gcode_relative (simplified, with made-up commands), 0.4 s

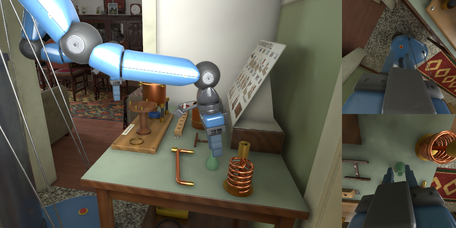R 645 -218 845, 20 0 -98, 2 -100 1, 34. L 274 266 861, 0 0 -100, 26 -97 0, 29. Base. Camera 473 -802 1176, 6 93 -35, 100 -6 2

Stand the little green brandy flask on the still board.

T1 G91 G1 X-0.7 Y-0.6 Z-5.7 A0.2 B-0.4 C-0.2 S33.8
